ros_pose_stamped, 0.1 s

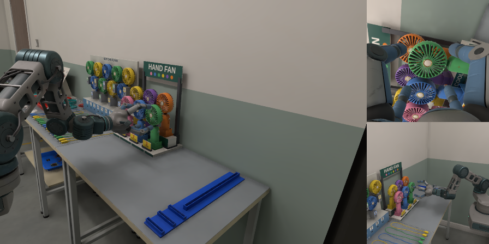R 664 12 178, 100 0 0, 0 55 -83, 108, tips 0 -64 158, 63 0 157, 0 64 158, -64 0 158. Base. Camera 91 -762 464, 70 65 -30, 69 -72 7
pose: {position: {x: 0.6645, y: 0.0121, z: 0.1785}, orientation: {x: -0.334, y: 0.625, z: -0.336, w: 0.621}}
gripper: {position: 0.1082}
thumb: {thumb_x: 0.0000, thumb_y: -0.0637, thumb_z: 0.1577}
index: {index_x: 0.0633, index_y: 0.0000, index_z: 0.1574}
middle: {middle_x: 0.0000, middle_y: 0.0635, middle_z: 0.1575}
ring: {ring_x: -0.0641, ring_y: 0.0000, ring_z: 0.1576}
base: {forward: 0.0000, left: 0.0000, turn_left: 0.000}

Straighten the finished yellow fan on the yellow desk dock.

pose: {position: {x: 0.6668, y: 0.0180, z: 0.1922}, orientation: {x: -0.334, y: 0.632, z: -0.330, w: 0.617}}
gripper: {position: 0.1020}
thumb: {thumb_x: 0.0000, thumb_y: -0.0597, thumb_z: 0.1577}
index: {index_x: 0.0583, index_y: 0.0000, index_z: 0.1574}
middle: {middle_x: 0.0000, middle_y: 0.0585, middle_z: 0.1575}
ring: {ring_x: -0.0601, ring_y: 0.0000, ring_z: 0.1576}
base: {forward: -0.0001, left: 0.0000, turn_left: 0.000}
